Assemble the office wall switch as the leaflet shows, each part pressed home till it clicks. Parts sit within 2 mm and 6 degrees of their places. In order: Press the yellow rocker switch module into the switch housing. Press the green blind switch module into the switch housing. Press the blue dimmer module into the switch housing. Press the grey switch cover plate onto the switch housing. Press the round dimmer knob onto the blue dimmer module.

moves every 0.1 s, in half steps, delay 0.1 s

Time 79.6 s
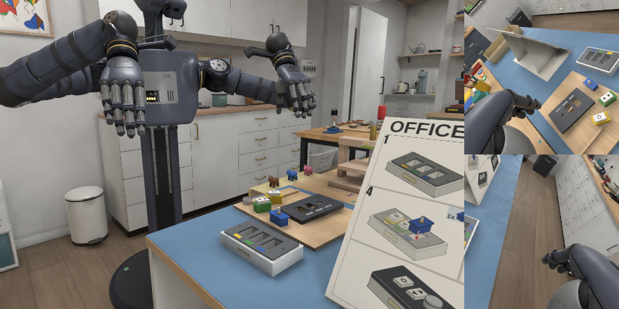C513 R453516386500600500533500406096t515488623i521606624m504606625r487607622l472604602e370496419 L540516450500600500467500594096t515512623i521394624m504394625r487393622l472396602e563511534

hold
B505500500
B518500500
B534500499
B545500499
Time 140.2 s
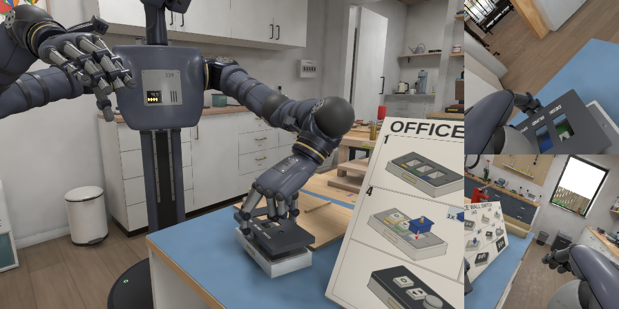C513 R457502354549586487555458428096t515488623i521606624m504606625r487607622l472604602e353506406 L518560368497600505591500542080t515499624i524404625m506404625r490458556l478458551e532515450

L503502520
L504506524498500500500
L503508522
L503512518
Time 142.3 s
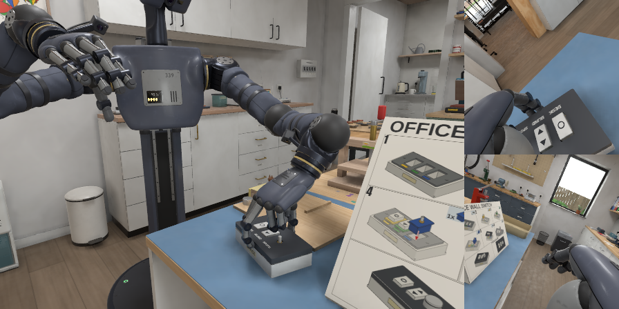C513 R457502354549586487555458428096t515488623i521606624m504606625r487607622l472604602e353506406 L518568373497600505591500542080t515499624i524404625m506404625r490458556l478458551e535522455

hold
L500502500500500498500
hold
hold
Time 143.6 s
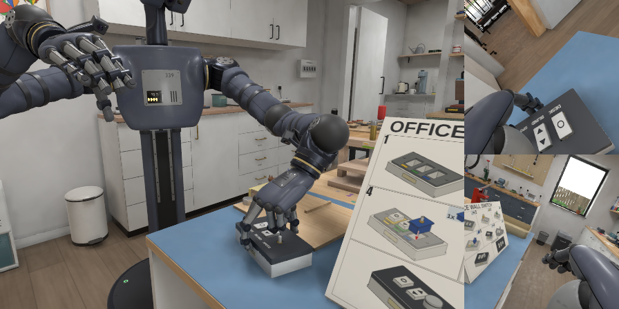C513 R457502354549586487555458428096t515488623i521606624m504606625r487607622l472604602e353506406 L519568373498600505591500542094t515507624i524398625m506398625r490459558l478460552e535522455

Lm500499500r500500503l500500502
Lr500500502l500500502
Lr500500502
L500494502r500500502l500500502
L500484502r500500502l500500502
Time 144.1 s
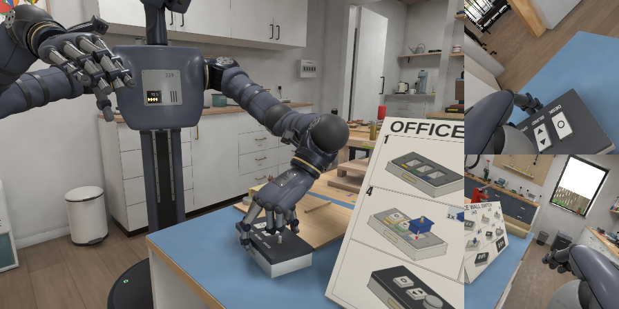C513 R457502354549586487555458428096t515488623i521606624m504606625r487607622l472604602e353506406 L519568373498600505591500542096t515508624i523398625m506398625r491460563l479461557e535522455

L500480500
L500478500r500500502l500500502
L498484500498500498500t500490500i500510500m500508500
L496492499491500497500t500487500i500514500m500512500
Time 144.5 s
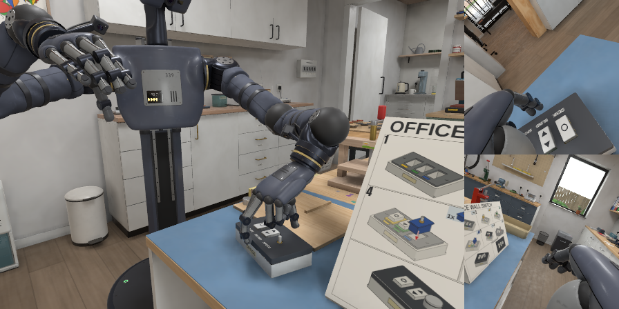C513 R457502354549586487555458428096t515488623i521606624m504606625r487607622l472604602e353506406 L518565373498600505591500542096t515509624i523398625m506398625r491460565l478461559e536521455

L494498501491500497500t500488500i500513500m500512500
L496498501m500511500
Lt500494500i500505500m500505500
Lt500497500i500501500m500499500
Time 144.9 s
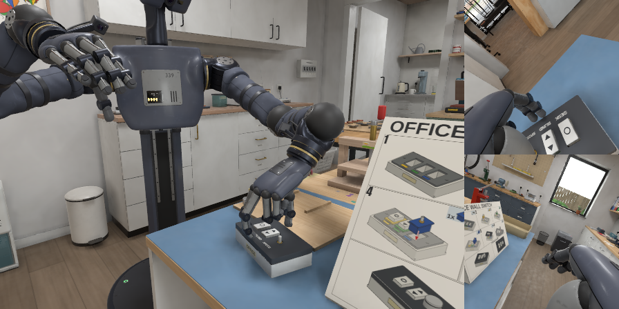C513 R457502354549586487555458428096t515488623i521606624m504606625r487607622l472604602e353506406 L518563373500600500591500542068t515495624i523413625m506411625r491460566l478461560e537523457

Lt500486499i500507500m500504499r500500498l501500499
Lt500497500i500504500m500504500r499500500l501500500
Lt500497500i500504500m500505500
Lt500495500i500503500m500503500
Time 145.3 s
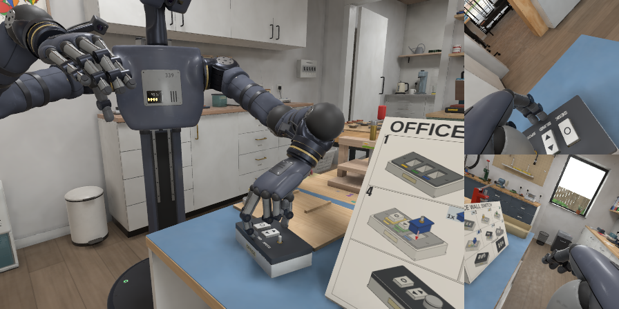C513 R457502354549586487555458428096t515488623i521606624m504606625r487607622l472604602e353506406 L518563373500600501591500542053t515485624i523419625m506416625r490460565l479461559e537523457

L500504500t501479497i500510500m500508499r500499498l500500498
L500508500t500496500i500503500m500503500r500500499l500500499
L500512500t499507500i500497500m500500501r501500500l500500501
L500512500t499513501m500497501r500500501l500500501
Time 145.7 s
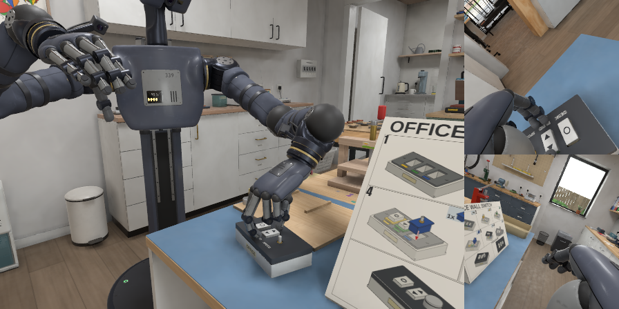C513 R457502354549586487555458428096t515488623i521606624m504606625r487607622l472604602e353506406 L518564373500600500591500542034t516474623i523426625m506423624r490460565l479461559e537523457

L500514502t499510501
L500518502t500508501i501497501
L502524502t500508501m500497501
L502528502t500508500i501497500m500497500
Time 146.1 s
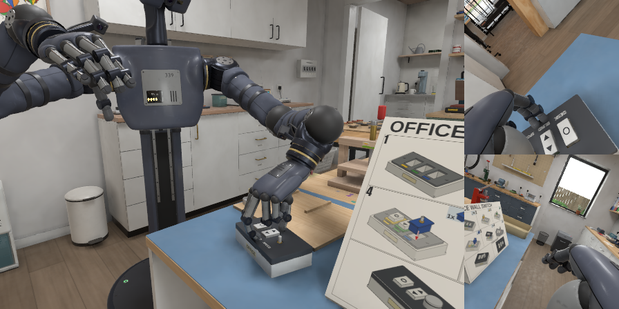C513 R457502354549586487555458428096t515488623i521606624m504606625r487607622l472604602e353506406 L517565373500600500591501542047t515483624i523421625m506422625r490460566l478461560e536524457

L505530503t500508500m500497500
L505532503t500508501
Lt500509501i500495500m500497501
hold
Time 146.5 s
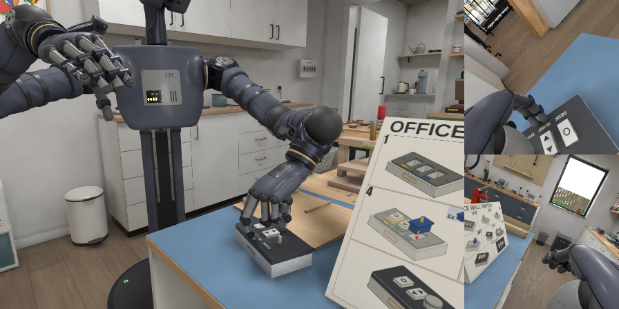C513 R457502354550586487555457428096t515488623i521606624m504606625r487607622l472604602e353507406 L517565373500600499591501542049t515484624i524422625m506420625r490460566l478461560e536524457

Lt500509501
L507518503t500510501i500497501
L507500503m501497501
L507484503i500501500
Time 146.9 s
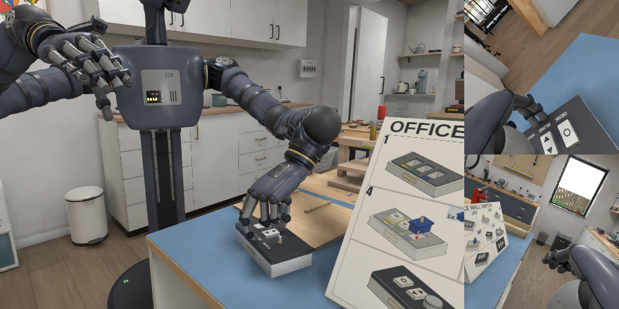C513 R457502354550586487555457428096t515488623i521606624m504606625r487607622l472604602e353507406 L517565373500600500591500542051t515485624i524417625m506420625r490460566l478461560e536523457

L505470503t500502500i500500499m500500501
L500454512498500500500t501479498i499507499m499509498r500500498l501500498
L496444527498498500500t503461492i499515498m499518495r500500497l501500497e532494523
L492446552500494500500t500501499i500505500m500505499r500500501l500500501e543508544
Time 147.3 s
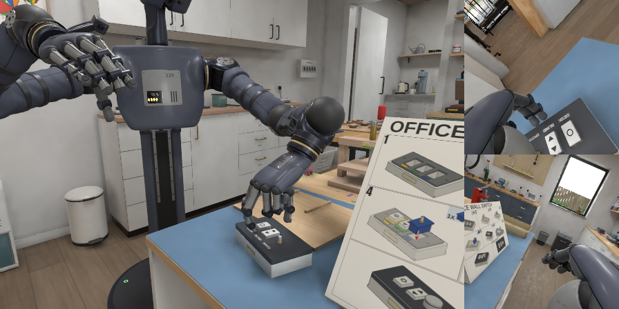C513 R458502354549586487555458428096t515488623i521606624m504606625r487607622l472604602e353506406 L517559374500600500591500542055t515489625i524418625m506420626r490460565l479461559e538523458

L490456578502488500500t499507501i501503501m500500502r500500502l500500502
L487472597500484500500t498512503
L486482603500482502500
L484494606502482502500
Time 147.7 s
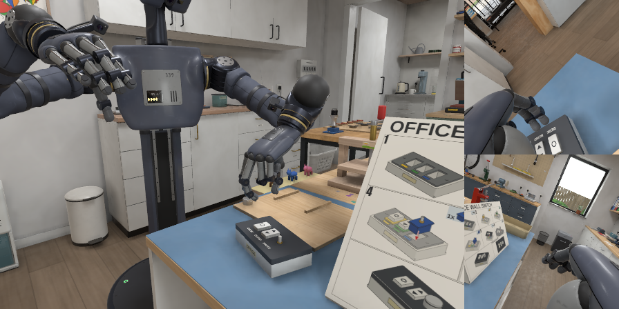C513 R458502354549586487555458428096t515488623i521606624m504606625r487607622l472604602e353506406 L515550389501600499587500549040t515481624i524426625m506426625r490460566l479461560e548527471

L484502606502482502500t500499500
L486510603502484502500
L486520603500484502500
L488532591500484500500
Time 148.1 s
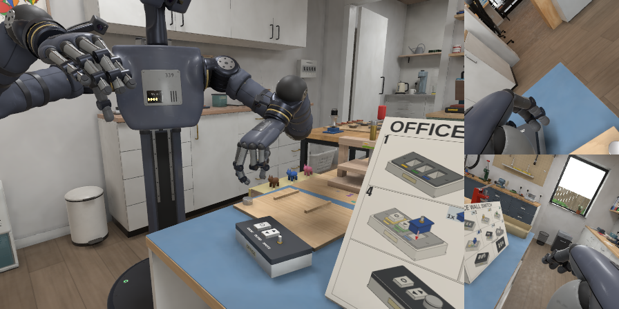C513 R457502354549586487555458428096t515488623i521606624m504606625r487607622l472604602e353506406 L512550411500600500580500559038t515480625i524427626m506427626r490460566l479461560e556532492

L489542571502486500500
L493548544502488502500
L497548521502492502500
L499538506500496500500
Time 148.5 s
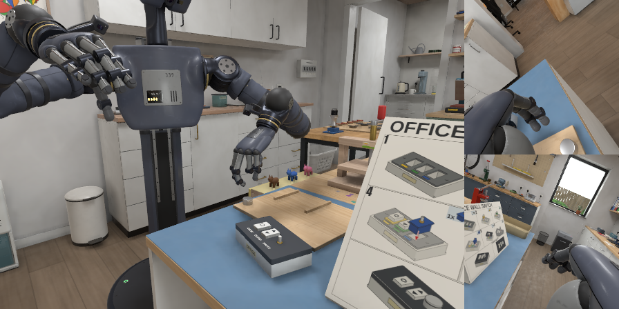C513 R457502354549586487555458428096t515488623i521606624m504606625r487607622l472604602e353506406 L510558426500600500574500568038t515480625i524427626m506427626r490460566l479461560e559534509

L500526502
L500514502
L500506500
hold
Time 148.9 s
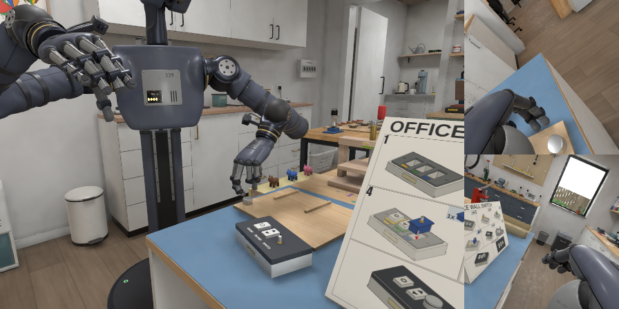C513 R457502354549586487555458428096t515488623i521606624m504606625r487607622l472604602e353506406 L510564427500600500572500569038t515480625i524427626m506427626r490460566l479461560e559535513

hold
hold
L500512500500498500500
L500526502
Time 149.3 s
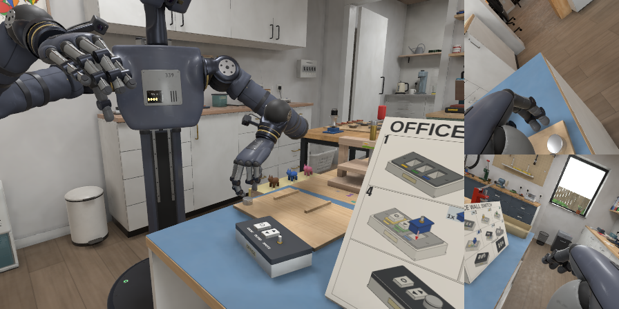C513 R457502354549586487555458428096t515488623i521606624m504606625r487607622l472604602e353506406 L509564427500600500572500569038t515480625i524427626m506427626r490460566l479461560e559535513

L500530502
L500526502
L500518500
L498512500
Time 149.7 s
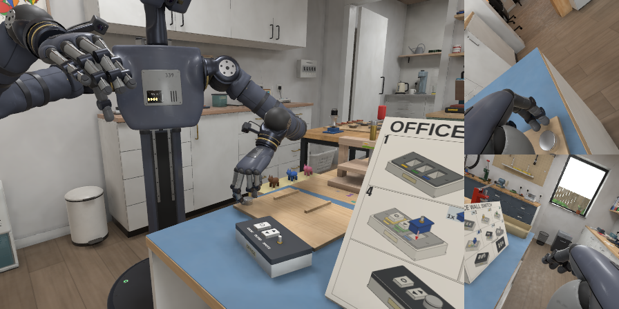C513 R457502354549586487555458428096t515488623i521606624m504606625r487607622l472604602e353506406 L510570428500600500572500570038t515480625i524427626m506427626r490460566l479461560e558536514

L500506500
hold
hold
Lt500495500i500505500m500505500
Lt500494500i500506500m500506500
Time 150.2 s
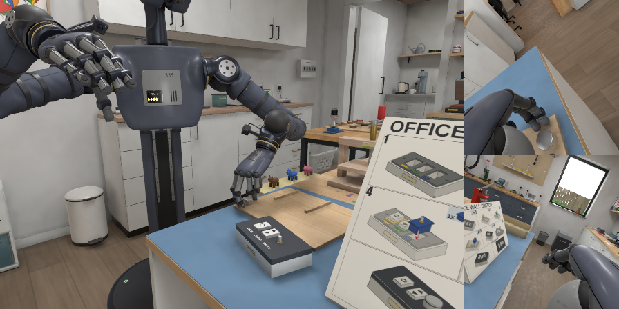C513 R457502354549586487555458428096t515488623i521606624m504606625r487607622l472604602e353506406 L510571427500600500572500570038t515480625i524427626m506427626r490460566l479461560e557537515

Li500506500m500506500
Lt500495500i500506500m500506500
Lt500495500i500506500m500506500
Lt500495500i500506500m500506500
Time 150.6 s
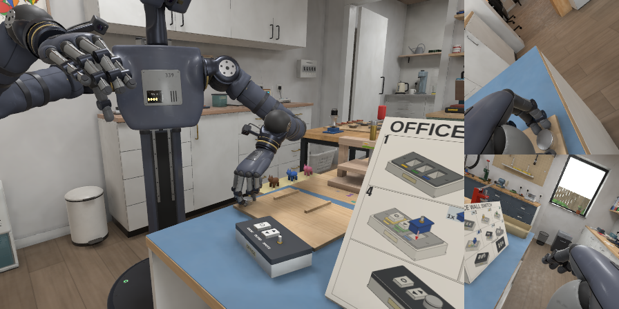C513 R457502354549586487555458428096t515488623i521606624m504606625r487607622l472604602e353506406 L510571427500600500572500570025t515474625i524434626m506434626r490460566l479461560e557537515

Lt500499499i500502499m500501499
Lt501493498i499503499m500503498r500500499l500500499
Lt501487496i499505498m500505497r500500497l501500497
Lt502484495i499507498m500507497
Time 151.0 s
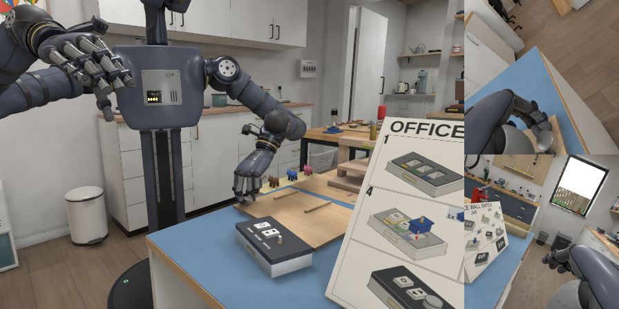C513 R457502354549586487555458428096t515488623i521606624m504606625r487607622l472604602e353506406 L510571427500600500572500570021t515473624i524437625m506436625r490460566l479461560e557537515

Lt501485496r500500497l501499497
Lr500500497l501500497
Li498507498
Lr500500497l500500498
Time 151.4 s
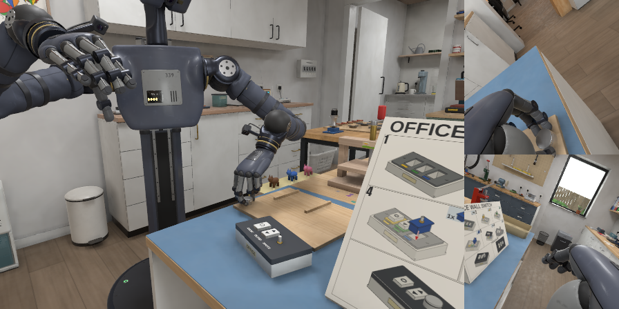C513 R457502354549586487555458428096t515488623i521606624m504606625r487607622l472604602e353506406 L510571427500600500572500570019t515471624i524437625m506437625r490460563l479460556e557537515

hold
L498496500r500499497l500500498
L498484500
L500468500r500499498l500499498
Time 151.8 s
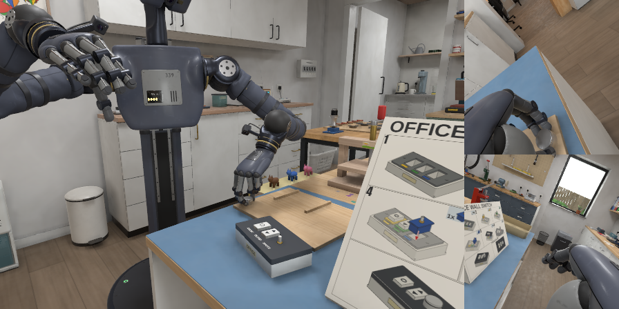C513 R457502354549586487555458428096t515488623i521606624m504606625r487607622l472604602e353506406 L510571427500600500572500570019t515471624i524437625m506437625r490460559l479460554e557537515

L503448493
L503432483
L508428458r499499499l500499499
L512434435
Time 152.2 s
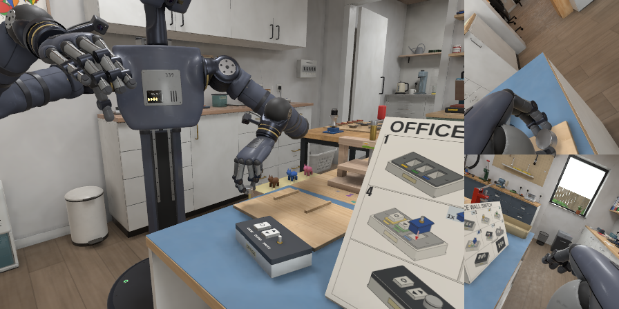C513 R457502354549586487555458428096t515488623i521606624m504606625r487607622l472604602e353506406 L510561426500600500572500570019t515471624i524437625m506437625r490459557l478459552e559534511

L515450415
L517468404r500498499
L519482400
L519490400
